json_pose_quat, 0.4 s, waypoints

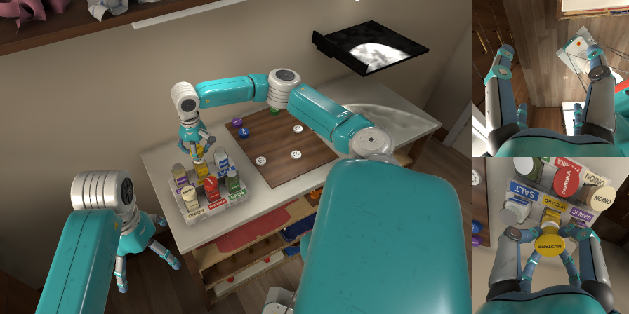R 546 -272 950, 0 -1 -100, 91 41 0, 39, tips 0 -26 122, 25 0 122, 0 27 122, -28 0 122. L 445 126 1088, 0 0 -100, 0 -100 0, 126, tips 0 73 123, 73 0 123, 0 -73 123, -73 0 123. Base. Camera 153 285 1659, 28 -60 -75, -93 -36 -5
{"right": {"position": [0.546, -0.272, 0.950], "rotation": [0.002, 0.545, 0.838, -0.004], "gripper": 0.039, "thumb": [0.000, -0.026, 0.122], "index": [0.025, 0.000, 0.122], "middle": [0.000, 0.027, 0.122], "ring": [-0.028, 0.000, 0.122]}, "left": {"position": [0.445, 0.126, 1.088], "rotation": [0.000, 1.000, 0.000, -0.002], "gripper": 0.126, "thumb": [0.000, 0.073, 0.123], "index": [0.073, 0.000, 0.123], "middle": [0.000, -0.073, 0.123], "ring": [-0.073, 0.000, 0.123]}, "base": [0.000, 0.000, 0.000]}

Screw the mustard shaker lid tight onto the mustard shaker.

{"right": {"position": [0.546, -0.272, 0.942], "gripper": 0.025, "thumb": [0.000, -0.003, 0.111], "index": [-0.004, 0.000, 0.106], "middle": [-0.004, -0.004, 0.106], "ring": [0.004, 0.000, 0.105]}, "left": {"rotation": [0.000, 1.000, 0.000, -0.001]}}
